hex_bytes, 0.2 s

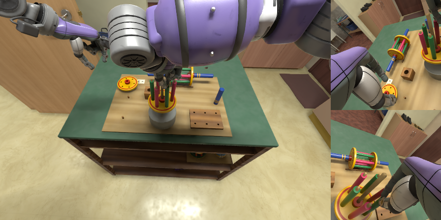R 4 300 324, 2 100 6, 62 -6 78, 0, tips 15 38 124, 16 54 125, 7 45 63, -10 43 55. L -216 270 392, 3 100 4, -70 5 -71, 17, tips 15 -24 125, 15 -70 125, 7 -44 74, -10 -40 66. Base. Head 3 53. Camera 551, 0 80 60, 100 0 0

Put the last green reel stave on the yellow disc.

7C37EA84F7DE8767EAFFF800800800800800800800800800800800800800800800800800800D1C800800800800800800800800800800800800800800800800800
